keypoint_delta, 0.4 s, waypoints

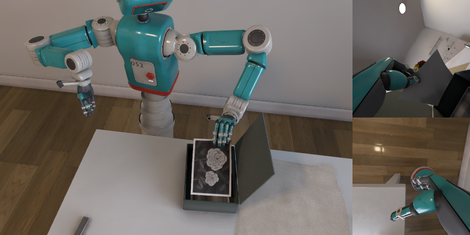R -277 652 679, 33 64 -70, -36 77 53, 63, tips 10 -7 82, 14 68 83, 2 69 83, -8 69 81, -19 68 68. L 110 601 510, -28 45 -85, 31 88 36, 0, tips 10 -26 83, 15 -33 83, 1 -31 84, -8 -28 81, -17 -30 73. Camera 728, 0 71 71, 100 0 0

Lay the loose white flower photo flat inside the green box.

R500500500t500501500i500501500m500499500r500500500l500499500 L498535488505524516504526513t500491497i499504498m501503498r500500500l499499500
